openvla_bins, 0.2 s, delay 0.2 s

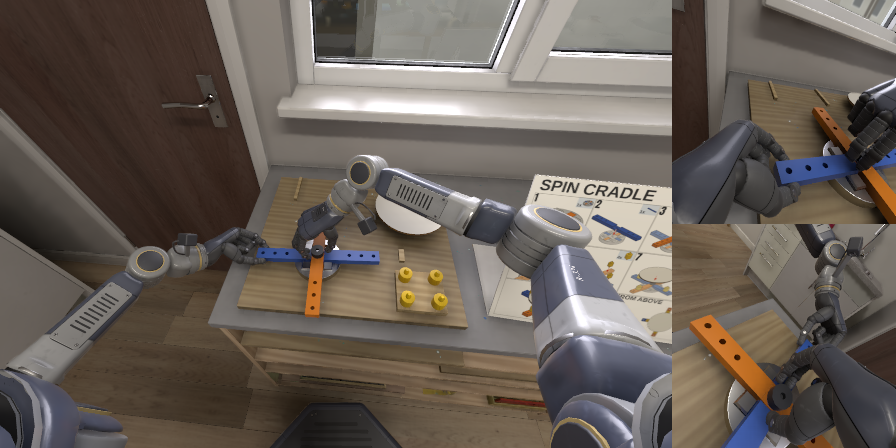R -45 64 649, 0 65 76, -98 17 -14, 36, tips 15 21 124, 24 72 126, 7 72 125, -10 40 66, -21 39 59. L -185 74 666, 80 41 44, -3 76 -65, 13, tips 16 -27 124, 16 -66 125, 6 -45 63, -10 -43 56, -22 -42 51. Base. Head 0 50. Camera 605, 0 -65 -76

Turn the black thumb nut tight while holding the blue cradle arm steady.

128 128 128 128 75 66 70 128 129 128 128 127 128 128 126 128 128 128 128 128 128 128 128 128 128 128 128 128 0 128 128 128 128 128 128 128 128 128 128 128 128 128 128 128 128 128 128 128 128
